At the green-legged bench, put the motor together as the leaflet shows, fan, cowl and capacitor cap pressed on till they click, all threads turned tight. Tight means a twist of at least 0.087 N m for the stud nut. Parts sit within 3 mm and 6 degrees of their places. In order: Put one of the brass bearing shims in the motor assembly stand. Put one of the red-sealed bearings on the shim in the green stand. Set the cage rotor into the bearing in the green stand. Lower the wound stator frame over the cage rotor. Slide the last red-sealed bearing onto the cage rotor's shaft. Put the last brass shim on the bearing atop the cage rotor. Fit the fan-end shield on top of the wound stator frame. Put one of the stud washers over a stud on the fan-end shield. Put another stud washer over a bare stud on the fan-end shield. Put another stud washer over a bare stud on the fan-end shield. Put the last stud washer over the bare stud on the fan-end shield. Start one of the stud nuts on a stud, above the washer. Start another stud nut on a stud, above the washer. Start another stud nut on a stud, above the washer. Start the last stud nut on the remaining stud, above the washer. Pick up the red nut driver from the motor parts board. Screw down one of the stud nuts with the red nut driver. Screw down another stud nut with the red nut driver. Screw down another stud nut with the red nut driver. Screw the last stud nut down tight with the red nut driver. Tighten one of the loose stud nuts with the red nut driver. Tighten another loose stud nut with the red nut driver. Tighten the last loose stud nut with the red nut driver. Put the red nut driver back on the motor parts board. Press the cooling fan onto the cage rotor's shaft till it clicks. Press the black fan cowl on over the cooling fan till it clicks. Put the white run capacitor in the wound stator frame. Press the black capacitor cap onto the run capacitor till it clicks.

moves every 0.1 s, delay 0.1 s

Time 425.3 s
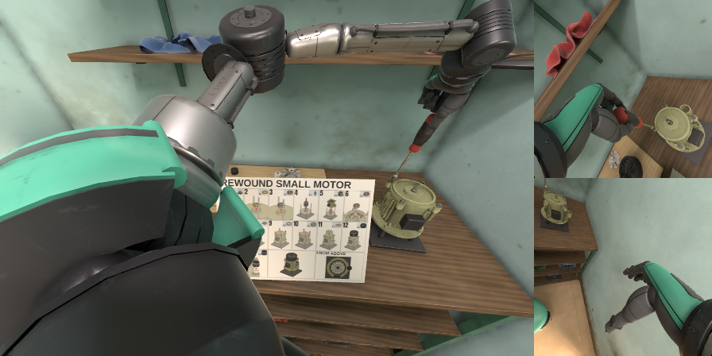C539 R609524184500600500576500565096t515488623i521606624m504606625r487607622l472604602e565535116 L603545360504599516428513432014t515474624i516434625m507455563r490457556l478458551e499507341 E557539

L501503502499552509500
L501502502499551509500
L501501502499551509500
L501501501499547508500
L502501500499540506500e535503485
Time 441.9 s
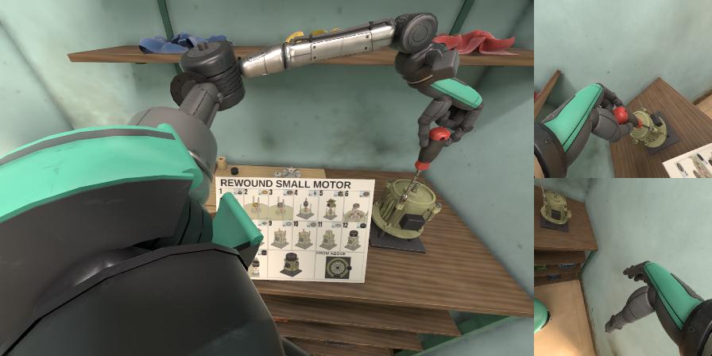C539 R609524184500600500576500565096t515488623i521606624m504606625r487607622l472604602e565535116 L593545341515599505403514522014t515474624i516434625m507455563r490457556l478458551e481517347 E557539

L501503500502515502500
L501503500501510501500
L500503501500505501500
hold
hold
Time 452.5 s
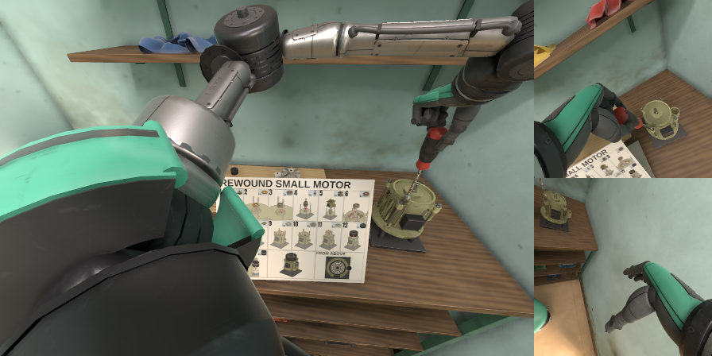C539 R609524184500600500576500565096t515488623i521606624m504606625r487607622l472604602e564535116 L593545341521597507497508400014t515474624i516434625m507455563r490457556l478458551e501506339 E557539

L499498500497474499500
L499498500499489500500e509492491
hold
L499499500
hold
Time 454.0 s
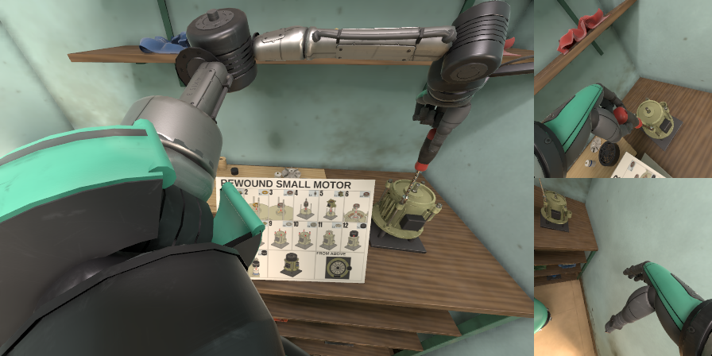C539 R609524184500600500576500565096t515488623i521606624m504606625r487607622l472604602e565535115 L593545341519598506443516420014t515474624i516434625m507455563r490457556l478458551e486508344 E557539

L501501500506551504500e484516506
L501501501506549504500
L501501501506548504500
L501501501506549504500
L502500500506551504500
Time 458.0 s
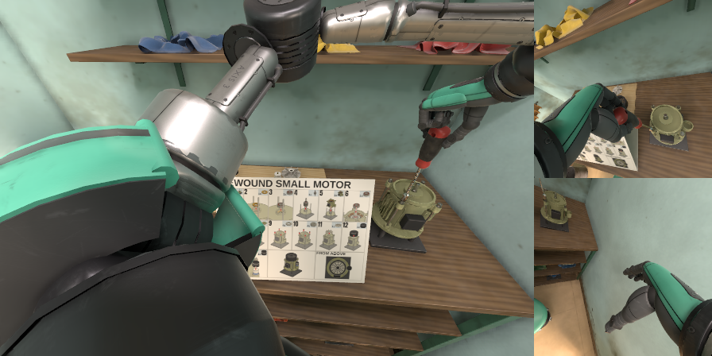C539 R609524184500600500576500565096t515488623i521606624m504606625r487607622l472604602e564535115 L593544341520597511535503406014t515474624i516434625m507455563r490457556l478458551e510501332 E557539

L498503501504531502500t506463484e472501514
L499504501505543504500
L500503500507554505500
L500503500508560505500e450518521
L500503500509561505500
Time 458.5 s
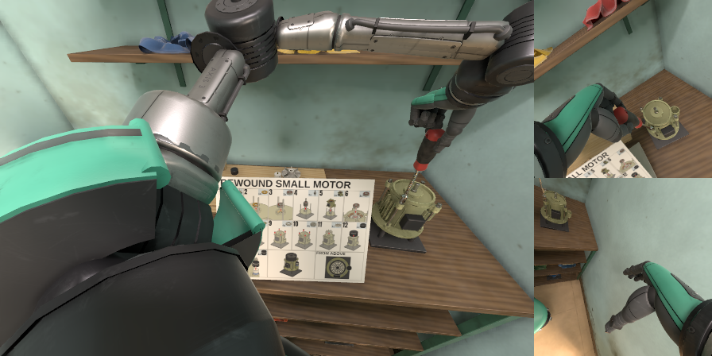C539 R609524184500600500576500565096t515488623i521606624m504606625r487607622l472604602e565535116 L593546341520598507472513405014t516474624i516434625m507455563r490457556l478458551e494503340 E557539

L500503500508558505500
L501503500507554504500e475518508
L502502501506551504500
L502502501506549504500
L502502501506548504500
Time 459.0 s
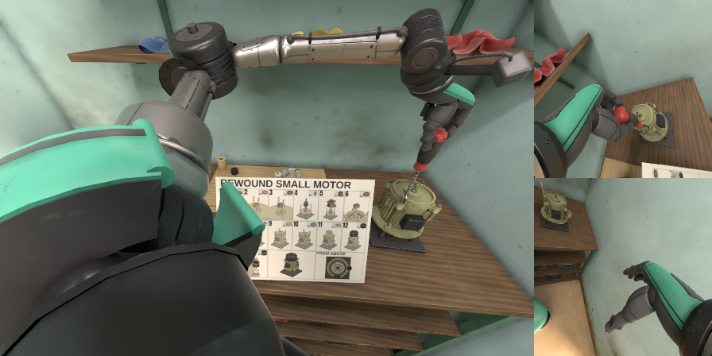C539 R609524184500600500576500565096t515488623i521606624m504606625r487607622l472604602e565535115 L593546341517599504405517474014t517474624i515434625m507455563r490457556l478458551e478512346 E557539

L502502500506549505500e521522504
L501502500506552505500
L501502500506556506500
L501501500507559506500
L502500499508561506500
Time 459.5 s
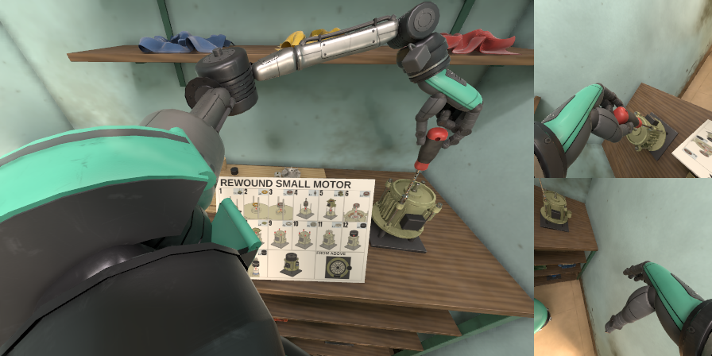C539 R609524184500600500576500565096t515488623i521606624m504606625r487607622l472604602e565535115 L593546341512599505419507559014t517474624i515434625m507455563r490457556l478458551e489520347 E557539

L501500499508561506500t503462484e567490470
L500499498507554506500
L500498498506543505500
L499497497504525504500
L499495498501507502500
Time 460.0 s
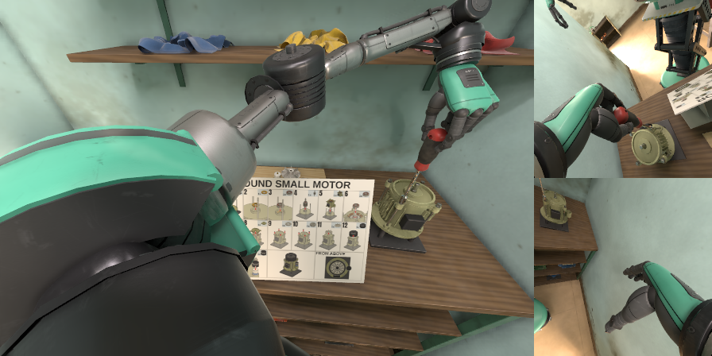C539 R609524184500600500576500565096t515488623i521606624m504606625r487607622l472604602e564535115 L593547341510599508501492600014t517474624i515434625m507455563r490457556l478458551e518517334 E557539

L498494500499489500500
L498495501497475499500
L498497501494460497500
L499499500492447495500e440509534
L499499500491439494500
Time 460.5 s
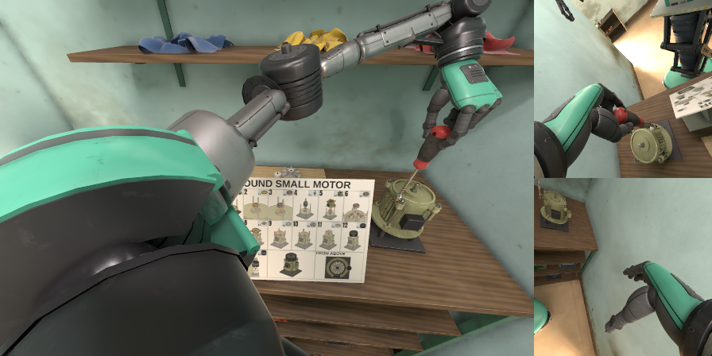C539 R609524184500600500576500565096t515488623i521606624m504606625r487607622l472604602e564535115 L593545341509599508478494597014t516474624i516434625m507455563r490457556l478458551e512518338 E557539

L498499499490437494500
L498498498490441493500e445500513
L499499498491446494500
L500499498492449494500
L500500499493449495500t502462483e479489499
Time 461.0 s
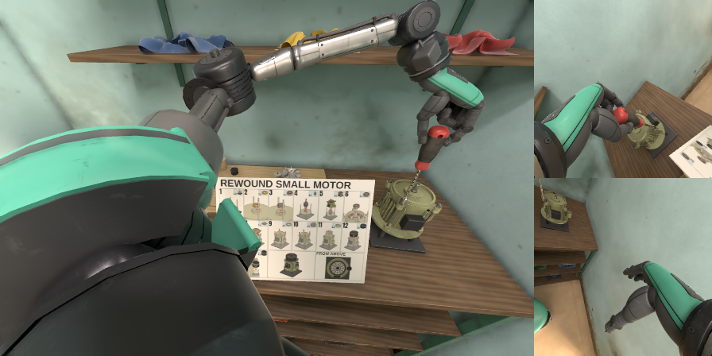C539 R609524184500600500576500565096t515488623i521606624m504606625r487607622l472604602e564535115 L593545341513599503406511532014t516474624i516434625m507455563r490457556l478458551e484520347 E557539

L500500500493450495500
L499499500493449495500
L499499500493447495500
L500499500493444495500e527481492
L501499500492440495500
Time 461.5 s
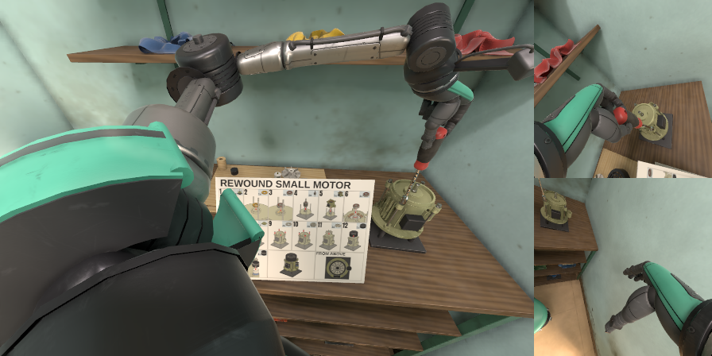C539 R609524184500600500576500565096t515488623i521606624m504606625r487607622l472604602e564535115 L592545341518598503418517445014t513473624i516434625m507455563r490457556l478458551e481514346 E557539

L500499500492438495500e548475481
L500499500492437496500t507463484
L500499500493442496500e550484475
L500500498494452497500e541488476
L499499499496467499500e527488480
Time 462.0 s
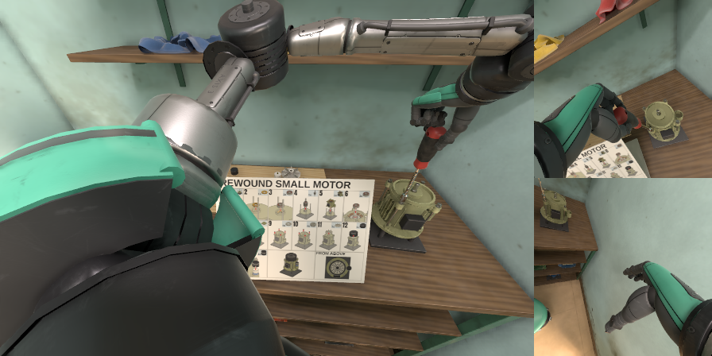C539 R609524184500600500576500565096t515488623i521606624m504606625r487607622l472604602e564535116 L593545341522597509508507401014t513473624i516434625m507455563r490457556l478458551e502505338 E557539

L499499500498483500500
hold
L499500500
hold
L500501500501506501500
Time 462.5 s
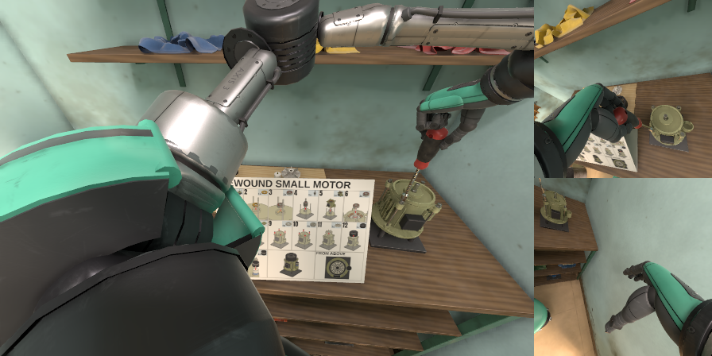C539 R609524184500600500576500565096t515488623i521606624m504606625r487607622l472604602e564535115 L593545341520597511537503407014t514474624i516434625m507455563r490457556l478458551e510502333 E557539

L500503499502517501500
L499504500504531502500e473500514
L499504500506545503500t507462484e461503519
L498503501507553505500e454508521
L499503500507556505500
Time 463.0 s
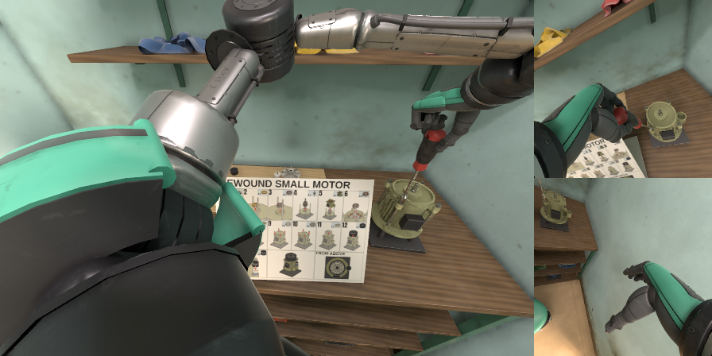C539 R609524184500600500576500565096t515488623i521606624m504606625r487607622l472604602e564535116 L593546341521597509508508401014t514474624i516434625m507455563r490457556l478458551e500502338 E557539

L500503501507556505500
L502503500508557505500e460521514
L502503500508555504500
L501503500506552504500
L501503501505548504500
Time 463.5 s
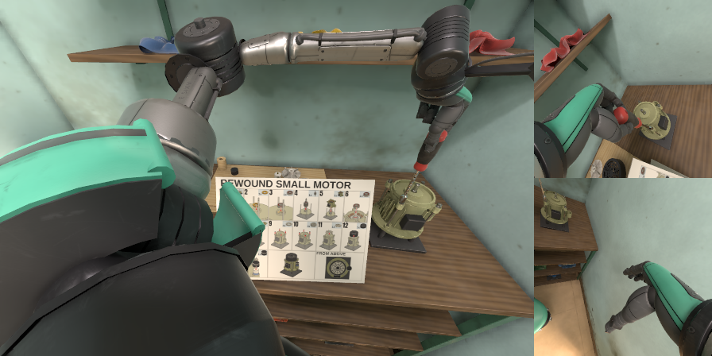C539 R609524184500600500576500565096t515488623i521606624m504606625r487607622l472604602e564535115 L593546341518598504417518448014t516474624i516434625m507455563r490457556l478458551e480511345 E557539

L502503502506547504500e501511503
L502502501506547504500
L502502501506549505500e523516502
L501501500506552505500
L501501500506554505500
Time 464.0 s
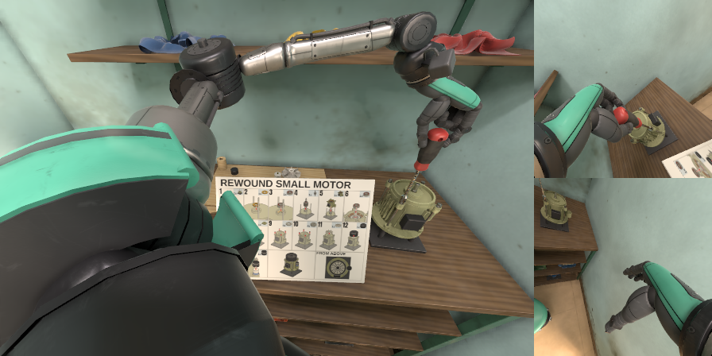C539 R609524184500600500576500565096t515488623i521606624m504606625r487607622l472604602e565535116 L593546341514599504403513520014t516474624i516434625m507455563r490457556l478458551e482517347 E557539

L501501499507556505500
L501501499508557506500e559495480
L501500498508557506500
L501498498507552506500e560489465
L500498498505542505500
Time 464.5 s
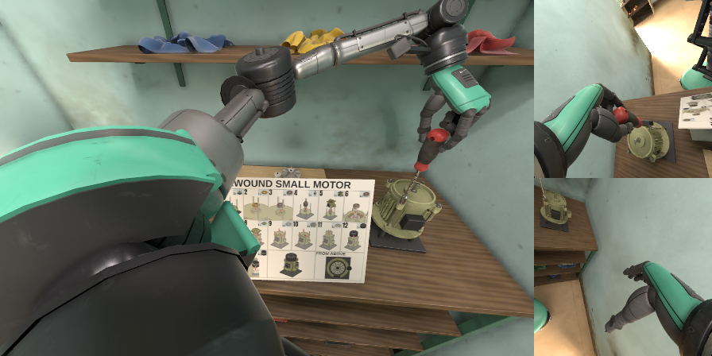C539 R609524184500600500576500565096t515488623i521606624m504606625r487607622l472604602e564535115 L593547341510599507470496595014t516474624i516434625m507455563r490457556l478458551e508518340 E557539

L499497498504526504500
L499497499501509502500
L498495500499492500500
L498494500497478499500
L498496500495463497500
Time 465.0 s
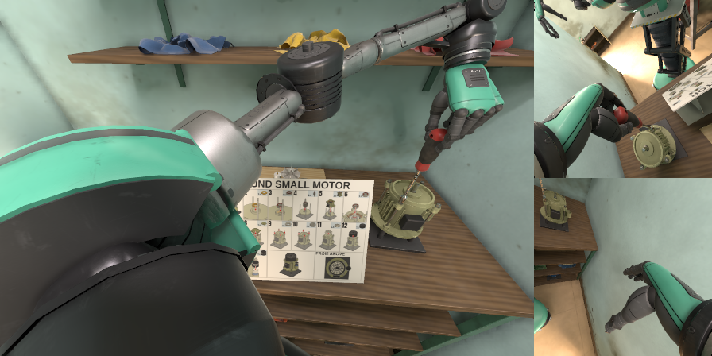C539 R609525184500600500576500565096t515488623i521606624m504606625r487607622l472604602e564535116 L593546341509599509505491599014t516474624i516434625m507455563r490457556l478458551e520516332 E557539

L499498500493450496500e442507532
L499499501491441494500
L498499500490437493500
L498499499490439493500e439498514
L499499498491445494500
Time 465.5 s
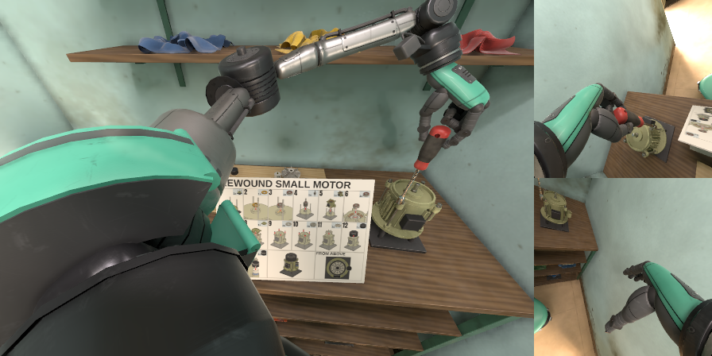C539 R609524184500600500576500565096t515488623i521606624m504606625r487607622l472604602e564535115 L593545341509599506436502576014t516474624i516434625m507455563r490457556l478458551e494519345 E557539

L499499498492449494500
L500499499493450495500
L500499499493451495500
L500499500493451495500
L500500500493448495500e508480494
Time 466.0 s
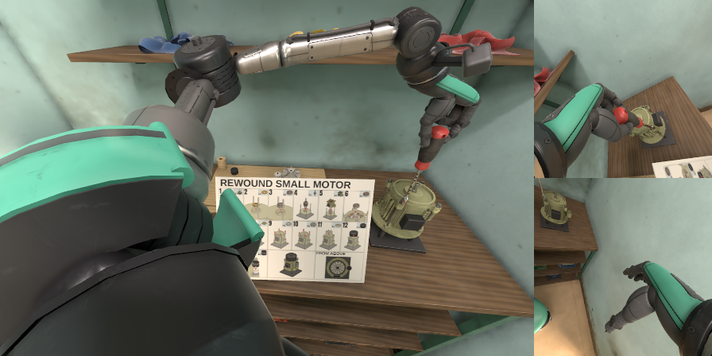C539 R609524184500600500576500565096t515488623i521606624m504606625r487607622l472604602e564535115 L593545341515599502403516484014t516474624i516434625m507455563r490457556l478458551e478515347 E557539

L500499500493445495500
L500499500493442495500e534474487
L500499500492439495500
L500499500492437495500e552480478
L500499500492439496500
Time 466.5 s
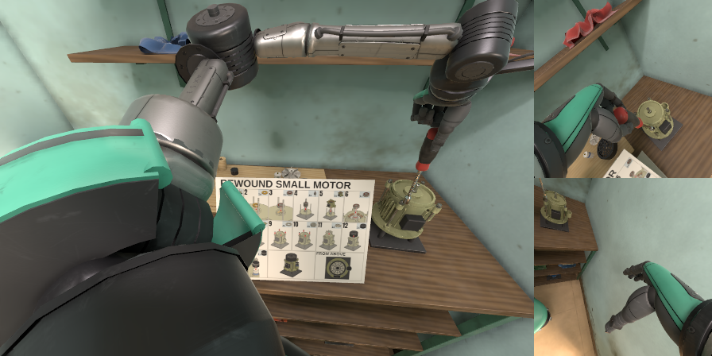C539 R609524184500600500576500565096t515488623i521606624m504606625r487607622l472604602e564535115 L593545341522597505460513409014t516474624i516434625m507455563r490457556l478458551e490505342 E557539

L500499500494449497500
L500499499495462498500e533493480
L499499499497479500500
L498498500499492500500
hold
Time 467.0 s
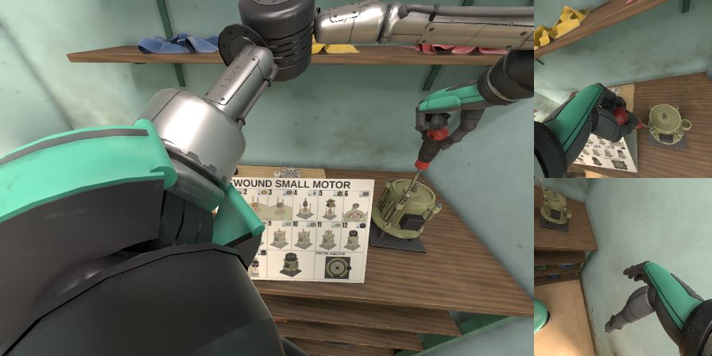C539 R609524184500600500576500565096t515488623i521606624m504606625r487607622l472604602e564535115 L592545341521597511536503407014t516474624i516434625m507455563r490457556l478458551e509500332 E557539

hold
L500503501502512502500
L501506501504525504500
L500506501505540504500e468502517
L499503501506550504500e457505520
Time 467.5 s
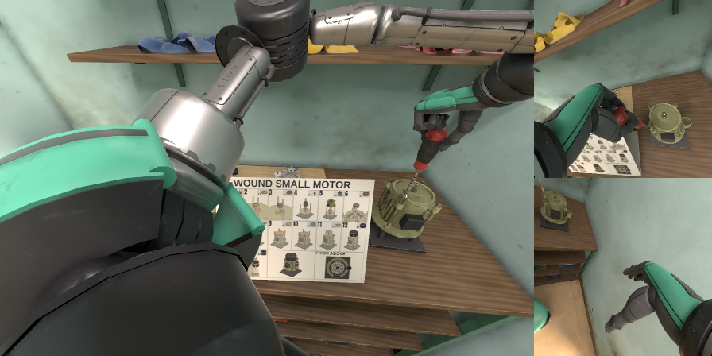C539 R609524184500600500576500565096t515488623i521606624m504606625r487607622l472604602e564535116 L593546341520597510521506402014t516474624i516434625m507455563r490457556l478458551e506501334 E557539

L499503500508555505500t503462483
L499501500508556505500
L500501499508557505500e457519516
L501501500507557504500
L501500499507553504500
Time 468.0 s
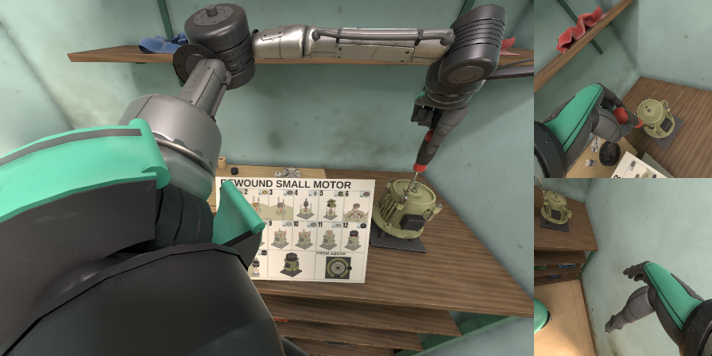C539 R609524184500600500576500565096t515488623i521606624m504606625r487607622l472604602e565535115 L593547341518598506435516426014t515474624i516434625m507455563r490457556l478458551e485507344 E557539

L501500500506550504500
L501500500506548504500
L501500501505547504500
L501499500506548504500
L501499500506551504500
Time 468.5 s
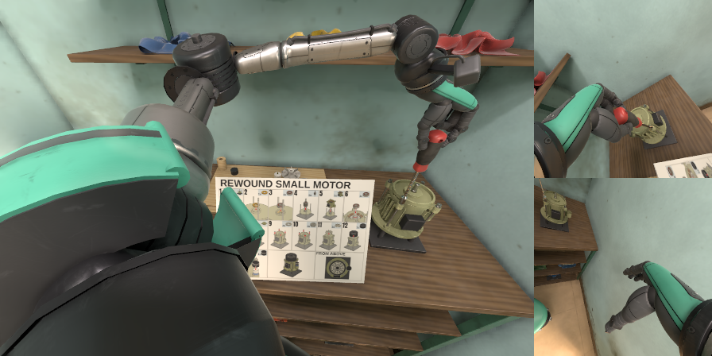C539 R609524184500600500576500565096t515488623i521606624m504606625r487607622l472604602e564535115 L593547341514599504401514505014t515474624i516434625m507455563r490457556l478458551e479515347 E557539

L500499500506553505500
L500499499507555505500
L501499499508556505500
L501499499508557505500e562495476
L501499499508554506500
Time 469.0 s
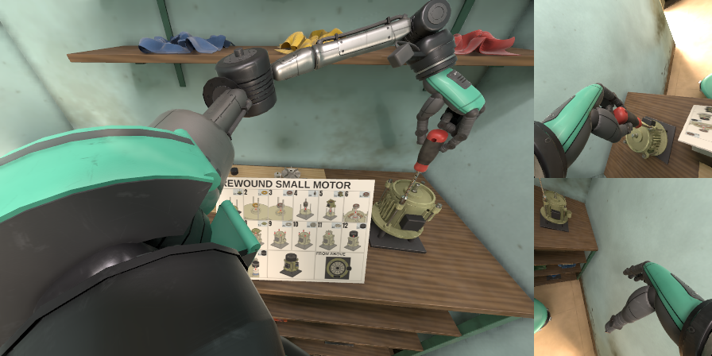C539 R609524184500600500576500565096t515488623i521606624m504606625r487607622l472604602e564535115 L593547341511599505437503577014t515474624i516434625m507455563r490457556l478458551e499519344 E557539

L500498499507546505500e553489466
L500498498505534504500
L499496499503516502500
L498496500501498501500
L498494501498482499500
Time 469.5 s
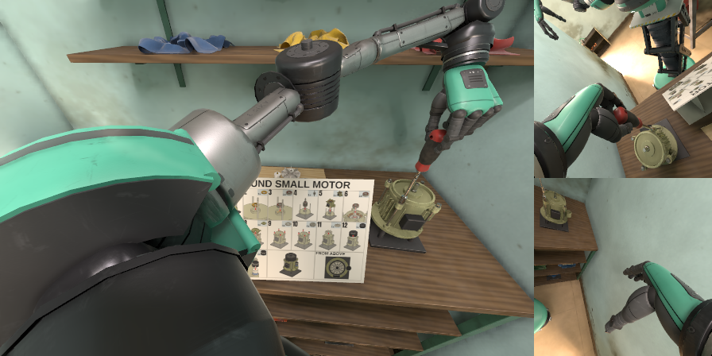C539 R609524184500600500576500565096t515488623i521606624m504606625r487607622l472604602e564535116 L593547341510599508510491599014t515474624i516434625m507455563r490457556l478458551e520516331 E557539

L498495501496469498500
L499497501494454496500
L499499501492443495500
L498499500490438494500t506462484i506537483e432503525
L498499499490438494500
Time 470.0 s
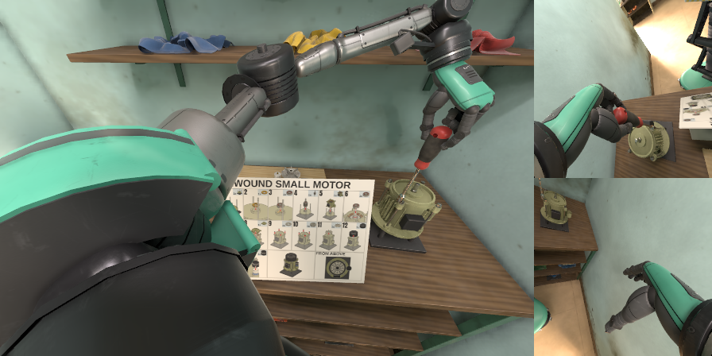C539 R609524184500600500576500565096t515488623i521606624m504606625r487607622l472604602e564535115 L593545341510599507451499587014t515474624i516434625m507455563r490457556l478458551e502518343 E557539

L499499499491442494500
L500499499492447494500
L500500499493450494500
L500500499494451494500e483487498
L499499500494451495500
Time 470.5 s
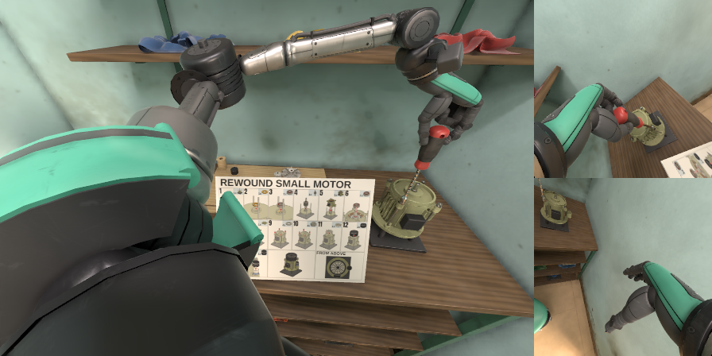C539 R609524184500600500576500565096t515488623i521606624m504606625r487607622l472604602e565535116 L593545341514599503401514507014t516473624i516433625m507455563r490457556l478458551e480516347 E557539

L499498500493450495500e505480494
L500500500493447495500
L500499500493443495500e530476488
L500499501492440496500
L500498501492438496500e550477479
